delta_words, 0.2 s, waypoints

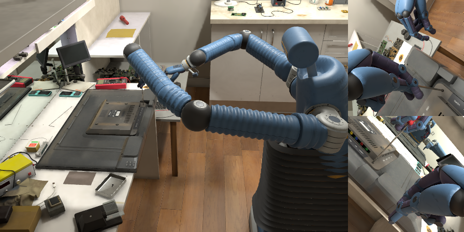R -60 866 1712, -35 94 -1, -94 -35 -4, 1, tips 16 30 144, 15 57 142, 6 35 82, -9 31 70. L -195 782 1590, -18 98 4, -31 -2 -95, 0, tips 17 -53 142, 24 -37 140, 6 -47 143, -9 -36 58. Camera 952, -1 52 85, 100 3 0

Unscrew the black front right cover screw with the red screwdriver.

R right 0 tipaway 0 open 1t499496499i500500500m500500500r500500499 L right 17 down 3 ccw 40t501477491i494510495m498521489r500500501
